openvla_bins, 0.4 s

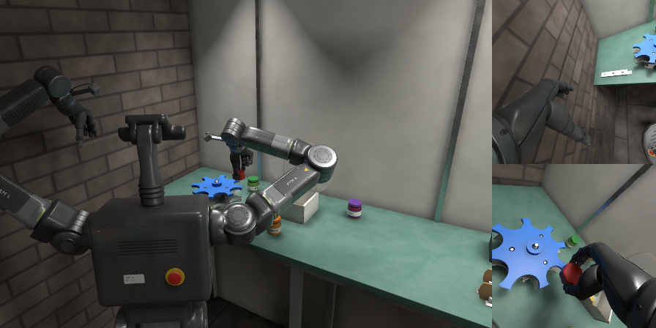R -28 37 1309, 3 94 35, 22 -35 91, 38, tips 15 18 124, 23 72 125, 6 71 125, -10 43 56, -22 42 51. L -516 -83 1105, 3 93 36, 5 36 -93, 96, tips 15 12 123, 21 -106 124, 4 -106 125, -13 -107 122, -28 -104 102. Base. Camera 687, -3 -93 -36

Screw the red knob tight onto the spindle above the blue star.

71 116 162 129 121 126 63 128 128 128 128 128 128 128 128 128 128 128 128 128 128 128 127 128 128 128 128 128 255 128 128 128 128 128 128 128 128 128 128 128 128 128 128 128 128 128 128
